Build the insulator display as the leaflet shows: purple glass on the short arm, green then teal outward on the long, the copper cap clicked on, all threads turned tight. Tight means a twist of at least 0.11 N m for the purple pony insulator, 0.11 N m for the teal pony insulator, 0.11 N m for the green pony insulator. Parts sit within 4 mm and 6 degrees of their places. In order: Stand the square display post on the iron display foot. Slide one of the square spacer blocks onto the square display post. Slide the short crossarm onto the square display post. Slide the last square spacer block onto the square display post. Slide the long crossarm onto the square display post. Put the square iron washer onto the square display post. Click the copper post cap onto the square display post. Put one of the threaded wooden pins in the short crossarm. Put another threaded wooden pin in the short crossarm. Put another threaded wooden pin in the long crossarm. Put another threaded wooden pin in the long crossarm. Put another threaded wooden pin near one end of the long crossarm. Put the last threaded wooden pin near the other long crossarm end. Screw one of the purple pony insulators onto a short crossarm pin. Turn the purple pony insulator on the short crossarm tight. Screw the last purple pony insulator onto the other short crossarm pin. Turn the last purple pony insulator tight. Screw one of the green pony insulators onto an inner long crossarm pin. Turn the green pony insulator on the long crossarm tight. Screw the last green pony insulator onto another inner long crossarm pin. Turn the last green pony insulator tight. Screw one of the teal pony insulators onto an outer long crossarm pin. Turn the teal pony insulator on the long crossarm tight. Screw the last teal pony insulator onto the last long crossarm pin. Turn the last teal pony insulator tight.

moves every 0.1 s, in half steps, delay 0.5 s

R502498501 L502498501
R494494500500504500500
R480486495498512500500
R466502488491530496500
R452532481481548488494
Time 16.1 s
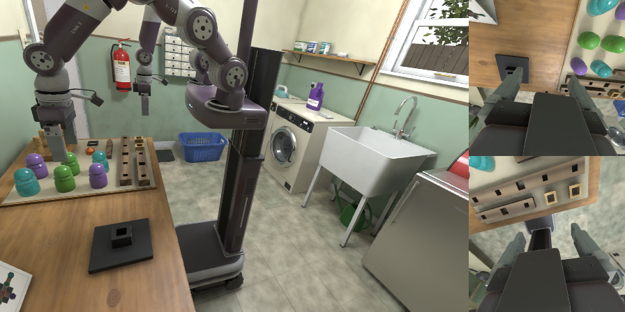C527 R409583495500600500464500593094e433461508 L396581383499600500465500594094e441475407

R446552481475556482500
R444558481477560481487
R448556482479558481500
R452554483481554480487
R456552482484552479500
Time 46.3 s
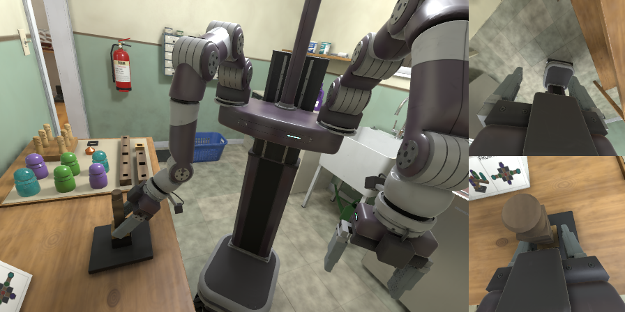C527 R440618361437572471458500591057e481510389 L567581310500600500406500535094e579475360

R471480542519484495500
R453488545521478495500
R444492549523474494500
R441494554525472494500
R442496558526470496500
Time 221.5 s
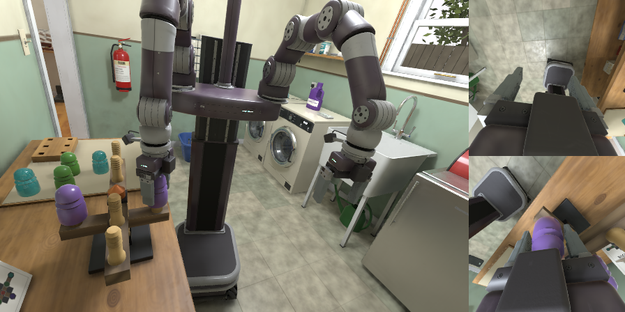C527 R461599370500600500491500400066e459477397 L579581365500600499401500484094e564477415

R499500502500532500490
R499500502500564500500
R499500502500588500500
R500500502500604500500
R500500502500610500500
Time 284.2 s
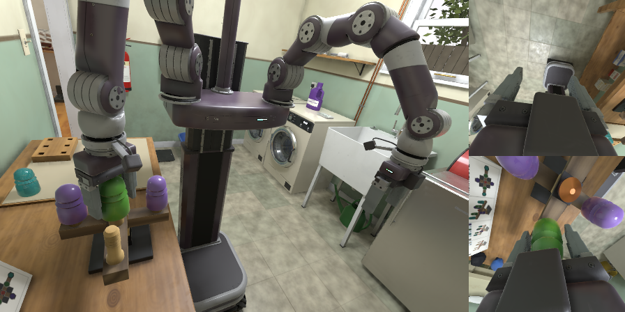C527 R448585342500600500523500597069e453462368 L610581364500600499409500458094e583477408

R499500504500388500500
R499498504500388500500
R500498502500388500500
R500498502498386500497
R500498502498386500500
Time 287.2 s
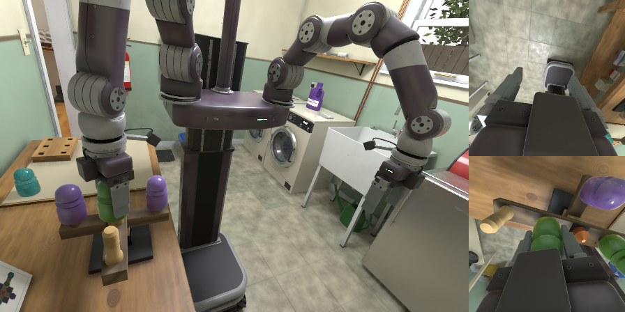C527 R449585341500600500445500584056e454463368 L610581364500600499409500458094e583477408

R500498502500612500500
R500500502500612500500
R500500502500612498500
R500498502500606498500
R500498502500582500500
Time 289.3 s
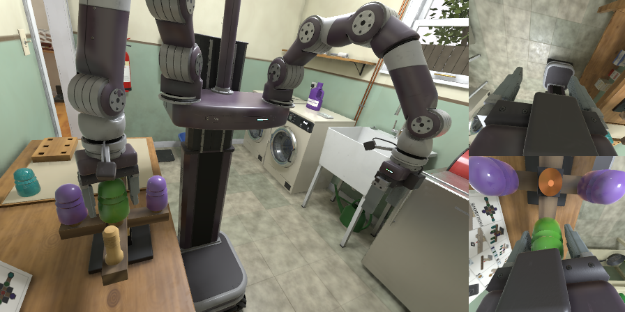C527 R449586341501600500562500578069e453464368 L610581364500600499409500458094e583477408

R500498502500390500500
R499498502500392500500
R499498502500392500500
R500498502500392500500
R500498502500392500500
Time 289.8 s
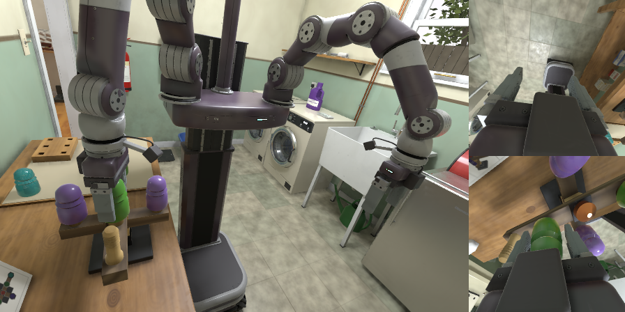C527 R448586341500600500454500589069e453464368 L610581364500600499409500458094e583477408

R500498502500390500500
R500498502498392500500
R499498502498392499500
R499498504500392500500
R500498502500394500500
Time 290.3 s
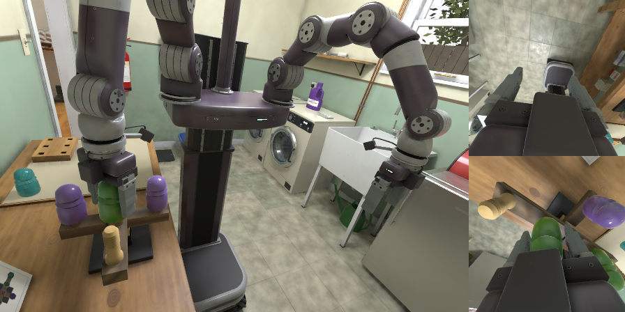C527 R448586341500600500401500514069e453464368 L610581364500600499409500458094e583477408

R500498502500392500500
R499498502498392500497
R500498502498394500500
R500498502500392500500
R500498502500392500500
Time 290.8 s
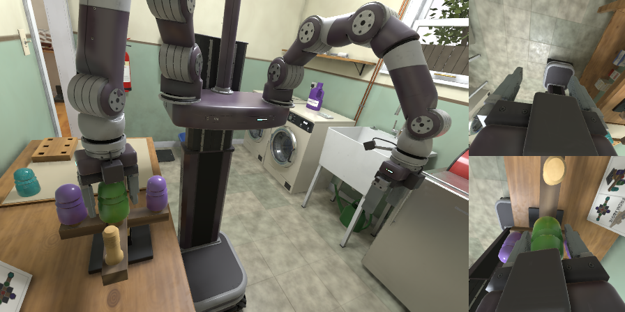C527 R448586341500600500447501415069e453464368 L610581364500600499409500458094e583477408

R499498502498396500500
R499498502498420500500
R500498502500448500460
R500498502500474500460
R500500502500492500460
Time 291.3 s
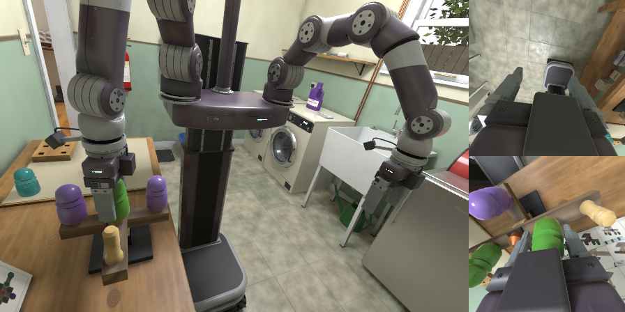C527 R449586341500600501538500407066e454464369 L610581364500600499409500458094e583477408

R499500504500500500490
R499498504500502500490
R499500504500502500490
hold
hold
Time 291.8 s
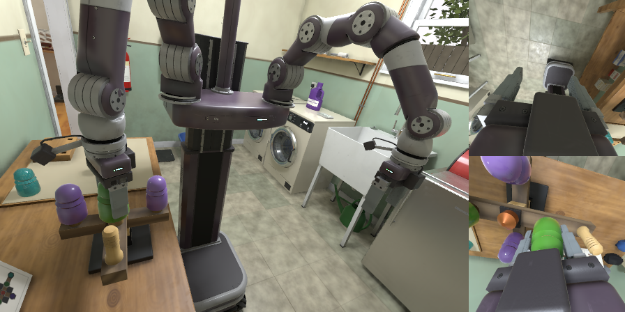C527 R449586341500600500574500433055e454464369 L610581364500600499409500458094e583477408

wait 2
R500500502500530500500
R500500502500562500500
R499500502500582500500
R500500502500596500500
R500500502502602500500
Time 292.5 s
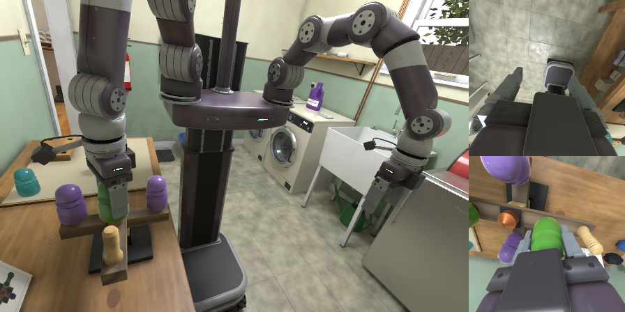C527 R449586341500600500574500433055e454464369 L610581364500600499409500458094e583477409

R500500502502604500500
R500500502500604500500
R500500502500604500500
R500500502500604500500
R500500502500604500500
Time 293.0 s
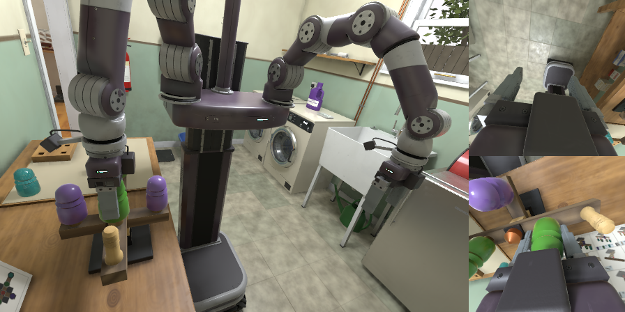C527 R449586341500600500512500401055e454464369 L610581364500600499409500458094e583477408

R500500502500604500500
R500500502500604500500
R500500502500604500500
R500500502500604498500
R500500502500604498500
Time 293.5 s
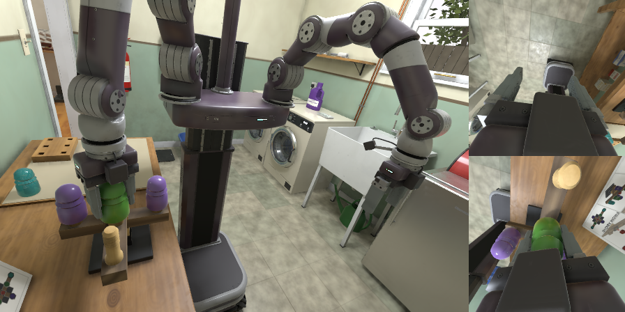C527 R449586341500600500422500437055e454465368 L610581364500600499409500458094e583477409

R500500502500604500500
R502500501502604500500
R502500501500604498500
R502500501500602498500
R500498500500604500500
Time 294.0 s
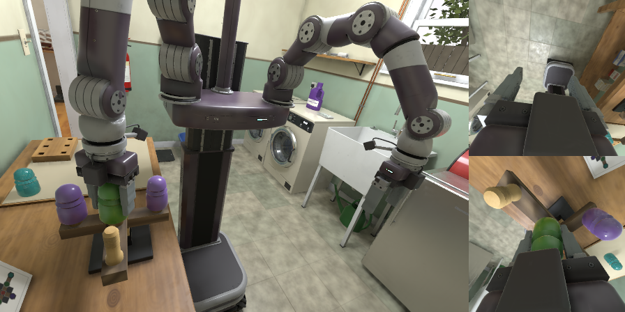C527 R449587341500600500409500542055e454465368 L610581364500600499409500458094e583477408

R500500500500606500500
R502500501500600500500
R500498502498576500500
R500498502498552499500
R500498500500534498500
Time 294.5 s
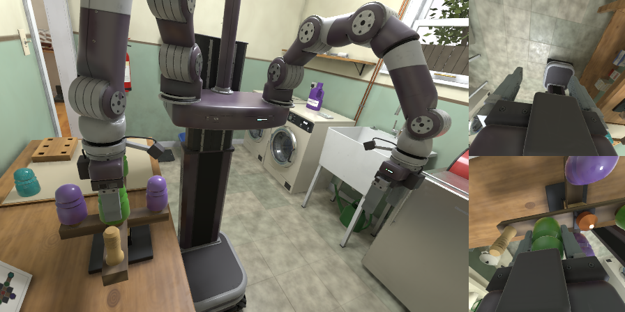C527 R449587341500600501477499597055e454465368 L610581364500600499409500458094e583477408

R500498500500524500500
R502498501500522500500
R502498501500522500500
R500498502500524500500
R500498502500522498500
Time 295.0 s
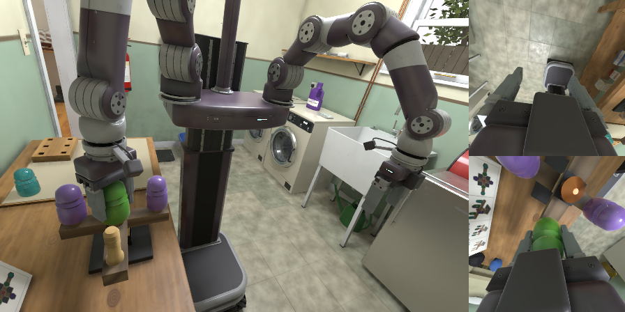C527 R449587341500600500551500586055e454465368 L610581364500600499409500458094e583477408

R500498502500516498500
R502498501500510500500
R502498501500508500500
R502498501500508500500
R500498502500510498500
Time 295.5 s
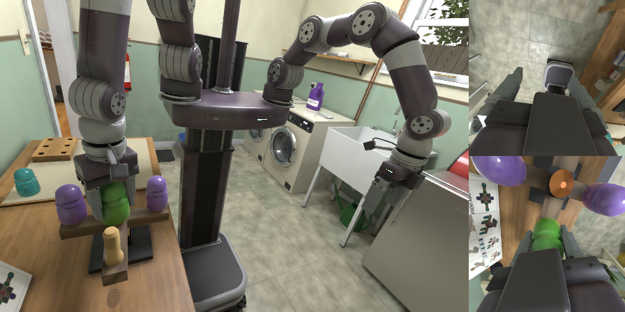C527 R449587341500600500567500574055e454465368 L610581364500600499409500458094e583477408

R500498502500510498500
R500498502500508500500
R502498501500508500500
R500498502500498500500
hold
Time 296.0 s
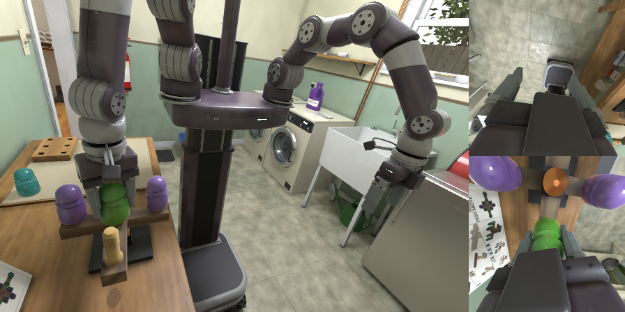C527 R449587341500600500574500567055e454465368 L610581364500600499409500458094e583477408

hold
hold
hold
R500498502500494500500
R500498502500490500517
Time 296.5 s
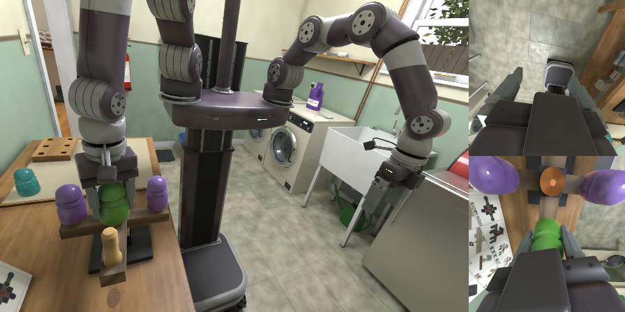C527 R449587341500600500575500566055e454465368 L610581364500600499409500458094e583477408

hold
hold
hold
R501494504
R501466504500504500500
R500438502500510500500
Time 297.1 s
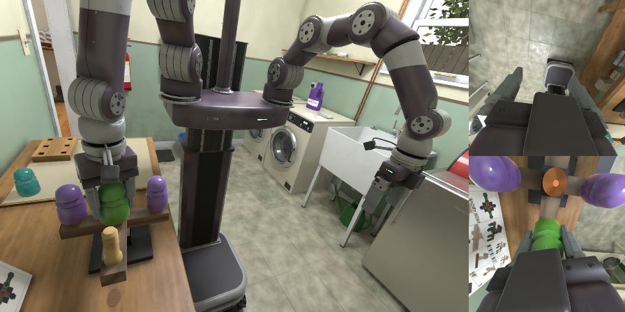C527 R449587341500600500573500569071e454465368 L610581364500600499409500458094e583477408

R501426504
R501426504
R500426502
R493434504500496498500
R452466514500472498500
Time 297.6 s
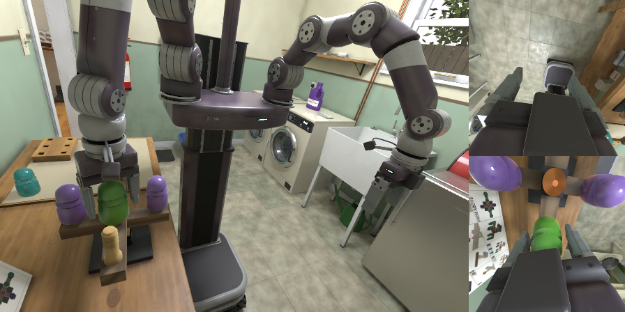C527 R449580341500600500575500566072e455460372 L610581364500600499409500458094e583477408

R407500525502446500500
R388524532502432501500
R387538535500430502500
R388542540499430502500
R390544546499428502500
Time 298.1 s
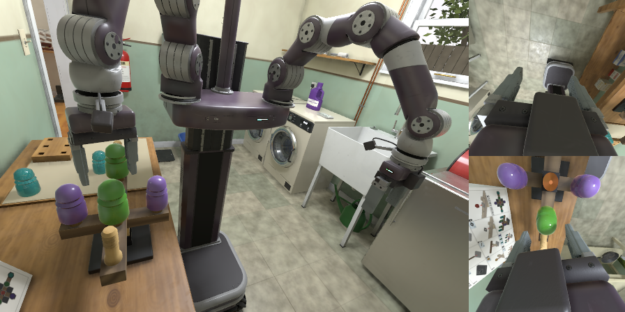C527 R447564341500600499572501569072e454451383 L611581364500600499409500458094e583477408

R393546550500426502500
R395548551500428502500
R398548554499430504500
R400548560499428504500
R403550564501428504500
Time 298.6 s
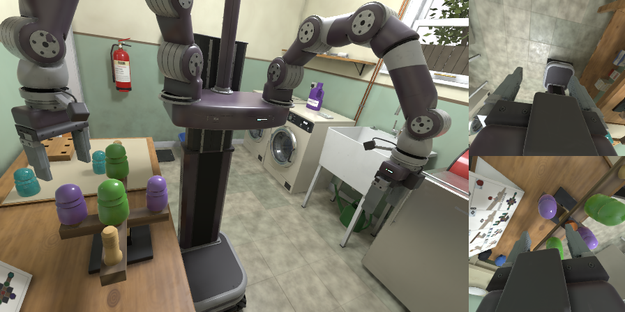C527 R417572350501600500516500599072e435457383 L610581364500600499409500458094e583477408

R405550567501428504503
R408548570499428502500
R411548574499428502500
R414550575501430504500
R417550579501430504500
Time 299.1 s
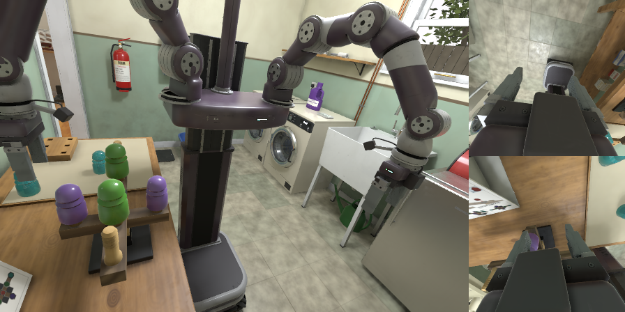C527 R389586364501600500449501586072e414470387 L610581364500600499409500458094e583477408

R421548580499430504500
R427544578499434504500
R440536567501446504500
R459526550500462502500
R478514528500480502500
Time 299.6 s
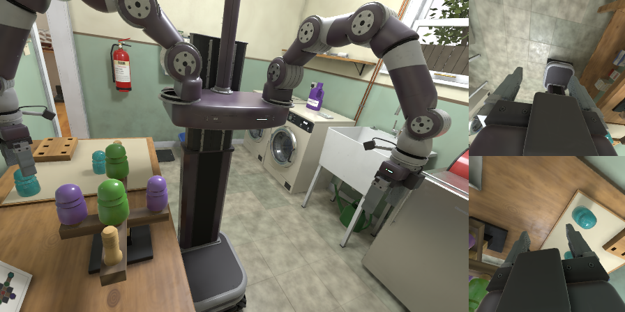C527 R361601385501600500404501527075e397486398 L610581364500600499409500458094e583477408

hold
hold
R502500501500500502500
hold
hold
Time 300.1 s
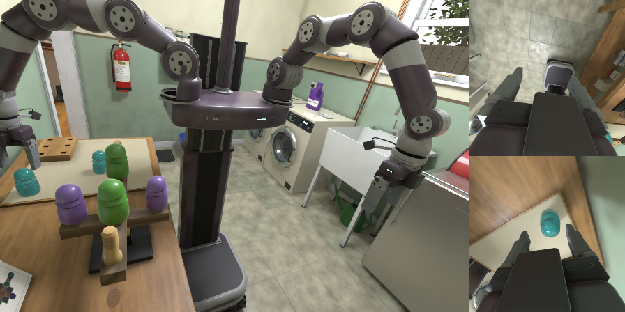C527 R347610399501600499401501484075e389499408 L610581364500600499409500458094e584477408

R500522502
R500548500
R502562500
R502564501
R500556502
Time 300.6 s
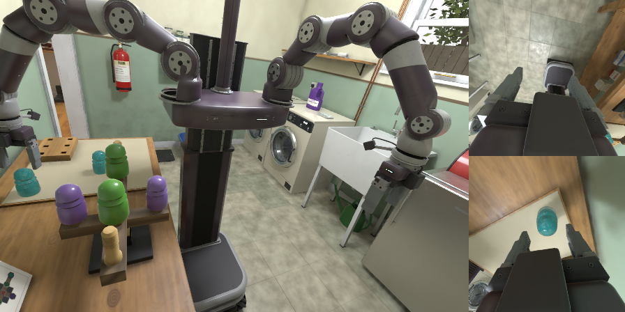C527 R347611399500600500401500484075e390499408 L610581364500600499409500458094e583477408

R500546502
R500524502500498502500
R502506501
hold
hold
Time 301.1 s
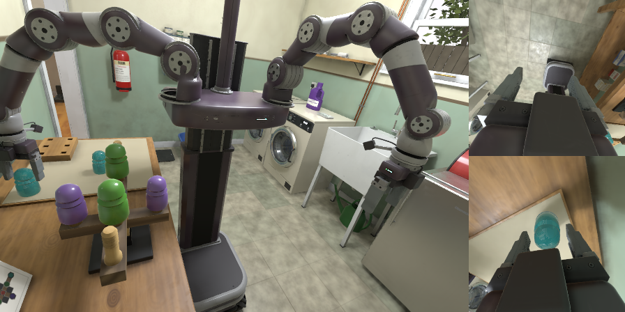C527 R347626399501600500401501484075e387513407 L610581364500600499409500458094e583477408

R500498502500500500460
R500498502500500500460
R500498502500500500460
R500498502500500500490
R502492500500500500490
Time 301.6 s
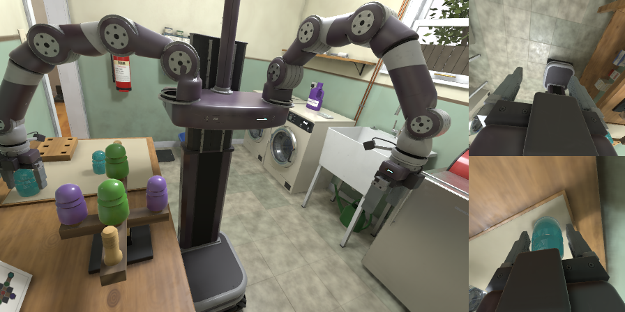C527 R347630399500600500401500483075e387516407 L610581364500600499409500458094e583477408

R506468492500496500490
R509440479500488500500
R525422452500470500500
R540420428500454500500
R548424414500446498500
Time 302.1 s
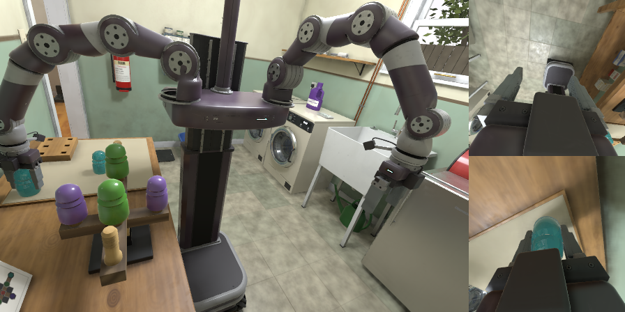C527 R347630399500600500401500483054e387516407 L610581364500600499409500458094e583477408

R555430408500444498500
R559434407498442499500
R564436412500442498500
R567438415500442498500
R572438416498442499500
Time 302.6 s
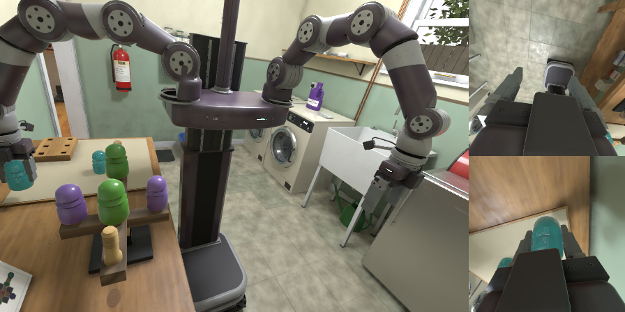C527 R353613387499600501410500457055e393497397 L610581364500600499409500458094e584477408

R577440421498442499500
R582442424500440498500
R587444427500440498500
R590446430500440498500
R595446435500440498500
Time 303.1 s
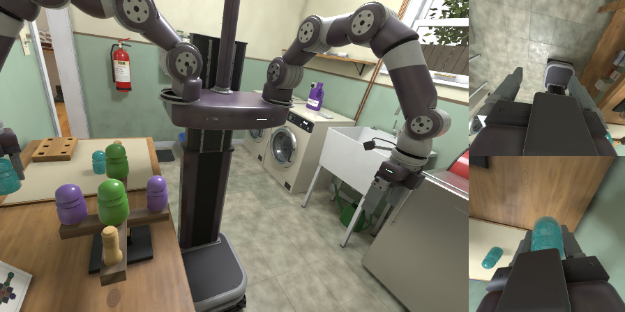C527 R373595359499600500450500413055e407482383 L610581364500600499409500458094e583477408

R598448440498440499500
R604450445498440499500
R605452451500442498500
R610456454500440498500
R613460459500440498500
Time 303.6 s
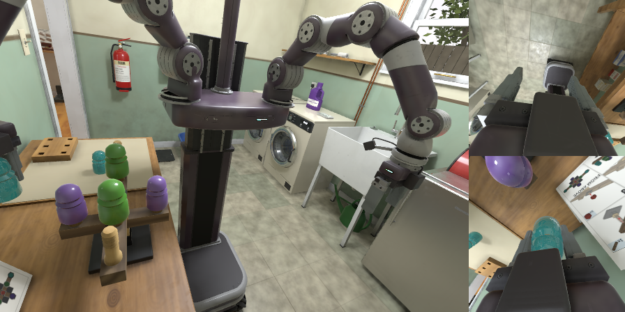C527 R396581339499600501505501400055e425470374 L610581364500600499409500458094e583477408

R615464467500440498500
R620468470500440498500
R622478476500442498500
R613490482500446498500
R586510489500456498500
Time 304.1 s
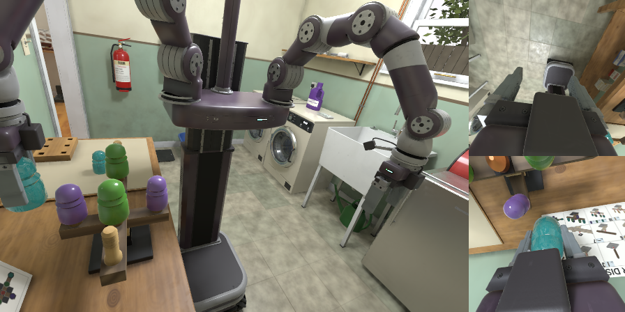C527 R423570327499600500554501416055e444462371 L610581364500600499409500458094e583477409

R554526495500468498500
R527520499500482498500
hold
hold
hold
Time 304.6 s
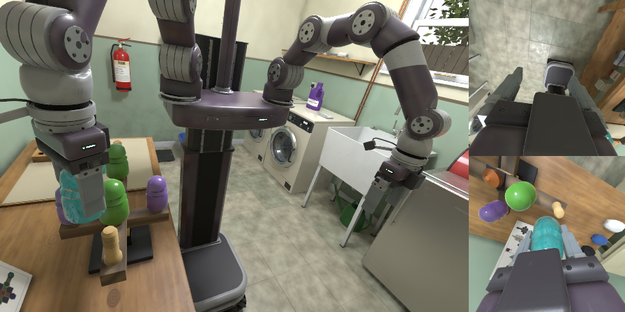C527 R454566320499600500589501455055e460461369 L610581364500600499409500458094e583477409

R496514501
R492534500498500500500
R492544500
R496544501
R499532502
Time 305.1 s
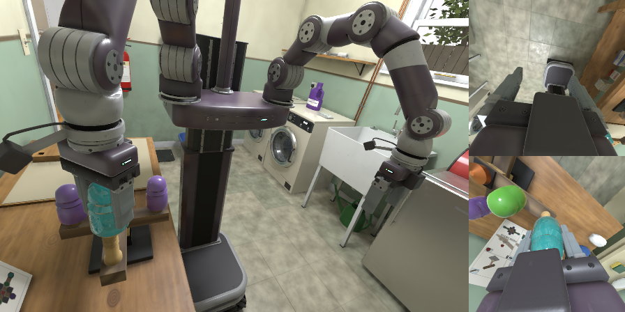C527 R459570319500600500594500465054e461462368 L610581364500600499409500458094e583477409

R501518504
hold
R501498504
hold
hold
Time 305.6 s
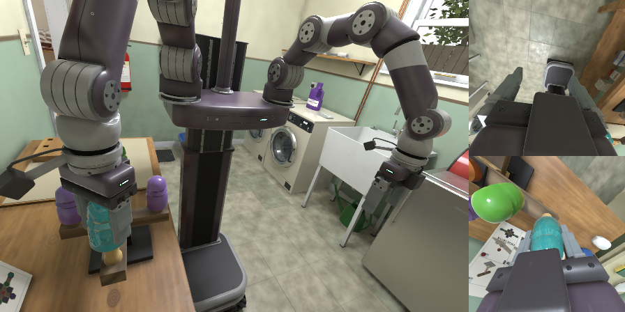C527 R457582319500600500594500465054e460469362 L610581364500600499409500458094e583477409

hold
R500498502500532500500
R500498502502566500500
R500500502502588501500
R500500502502606501500
R500500502500612502500
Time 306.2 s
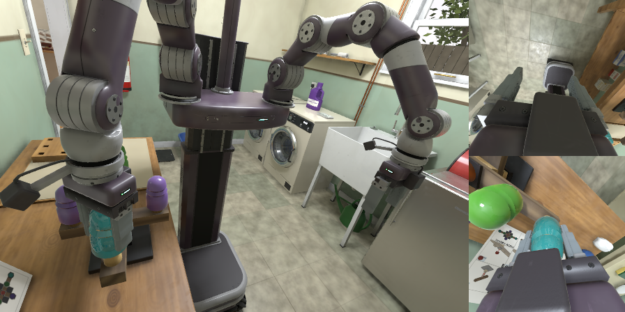C527 R457583319500600500594500465054e460470362 L610581364500600499409500458094e583477409

R500502502501614504500
R502502501501614504500
R502500501501612504500
R502500501501612504500
R502502501499612504500
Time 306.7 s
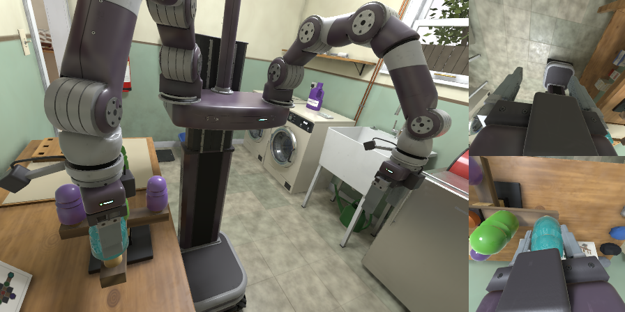C527 R457583319499600502534502406054e460471361 L610581364500600499409500458094e583477409

R504502501499612504500
R504502501500614506500
R504502501500612506500
R504502501500614506500
R504502499500614506500
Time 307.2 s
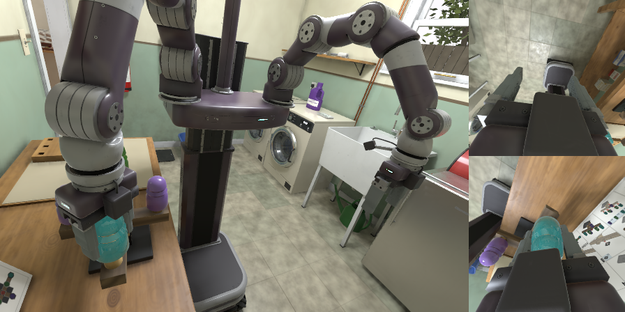C527 R458584318498600504440502420054e461473360 L610581364500600499409500458094e583477409

R502502500500612506500
R502502500498612509500
R504502499498612509500
R504502499498612509500
R502500500496612509500
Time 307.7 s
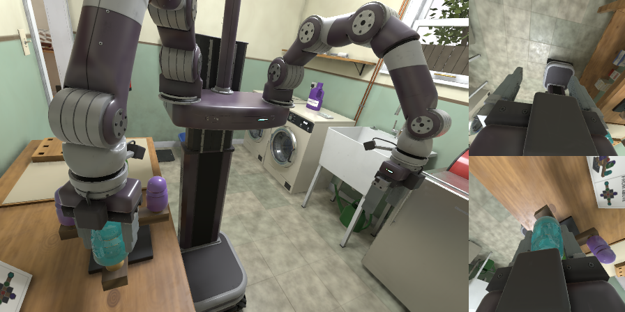C527 R459585318497600506402496518054e462474359 L610581364500600499409500458094e583477409

R500500502496612507500
R500498502496614507500
R500498502496612509500
R498498500496612509500
R498498500496612509500
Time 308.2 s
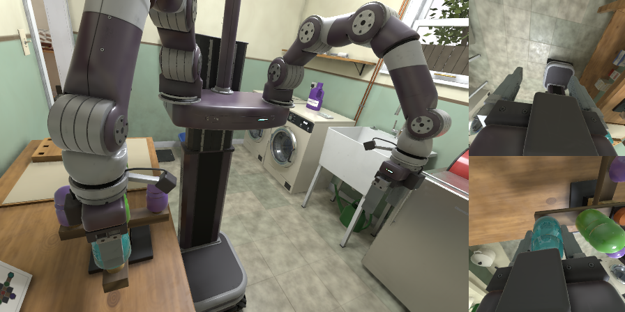C527 R460587317496600508482491598054e463476358 L610581364500600499409500458094e583477409

R499498502496610509500
R500498502498584507500
R500500502497554505521
R500500502499526502500
R500498502500508500500
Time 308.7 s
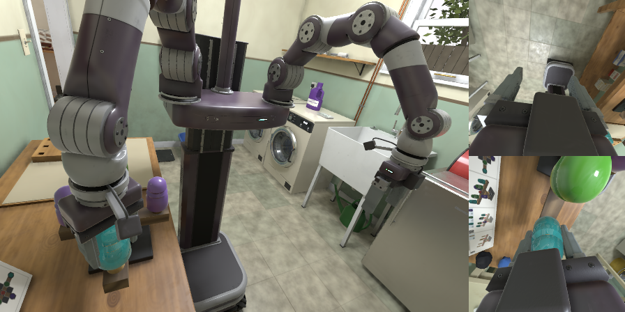C527 R459587317496600508572497569054e463477357 L610581364500600499409500458094e583477409

R499498502
hold
hold
hold
R500498502501468498500
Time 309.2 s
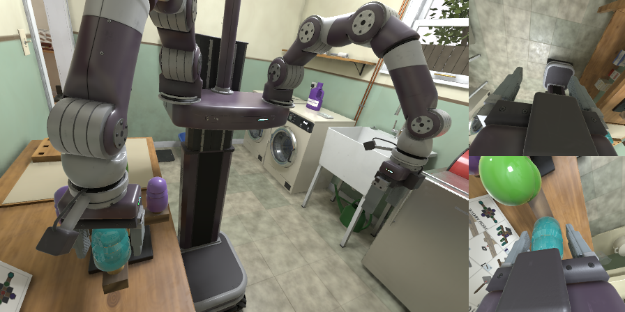C527 R459587316496600508598503519075e463477357 L610581364500600499409500458094e583477409

R500498502501434496500
R501498504502410493500
R499496504504396491500
R499496502504388491500
R500498502504388491500
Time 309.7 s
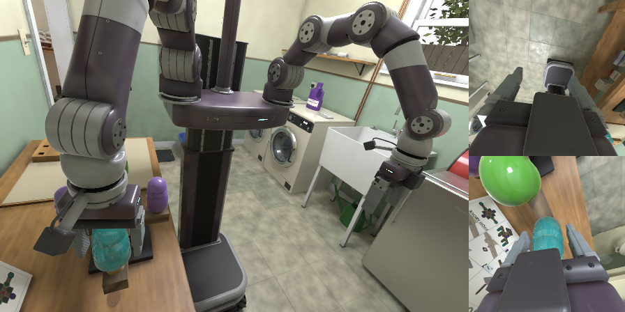C527 R459587316496600508596502529075e462477357 L610581364500600499409500458094e583477409

R500498502504388491500
R499498502504388491500
R499498502504386491500
R500498502504386491500
R500498502504388491500
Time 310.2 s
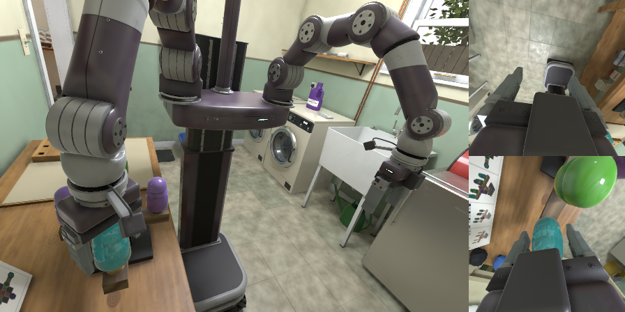C527 R459587317496600508528494596075e463477357 L610581364500600499409500458094e583477409

R501498504504390491500
R501498504504388491500
R499498502502388491500
R499498502504386491500
R500498502504388491490
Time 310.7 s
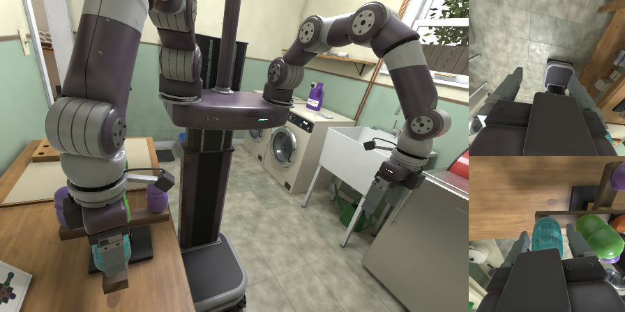C527 R459587317496600508427492568075e462477357 L610581364500600499409500458094e583477409

R500498502502388491500
R499498502502388491500
R499498502504388493500
R500498502504394493500
R500498502502416493500
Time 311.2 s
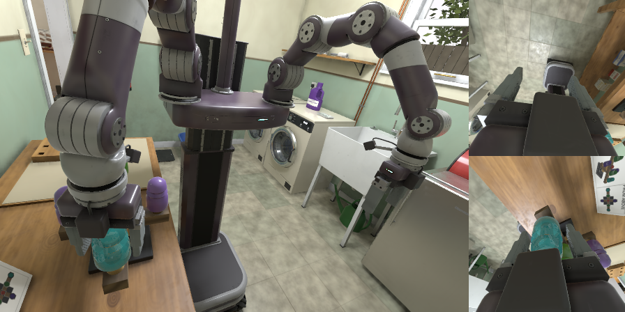C527 R459587317497600508406499466065e462477357 L610581364500600499409500458094e583477409

R500498502501444496460
R500498502500474498460
R500498502500494500490
R499498502500500500490
R499498502500506500490
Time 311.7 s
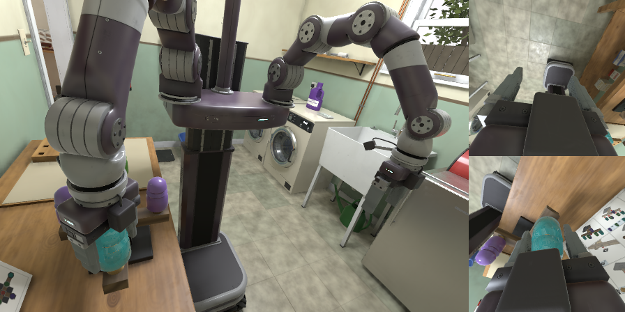C527 R459587317496600508478507403065e462477357 L610581364500600499409500458094e583477409

R501498504499530502500
R501498504497560505500
R500500502498586507500
R499500502498604507500
R500498502496610509500
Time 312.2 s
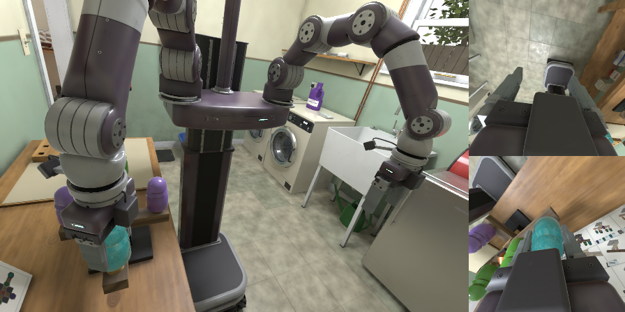C527 R459587316496600508488507401056e462477357 L610581364500600499409500458094e583477409

R501498504496610509500
R500500502496610507500
R500500502496610507500
R500498502496610509500
R500498502496612507500
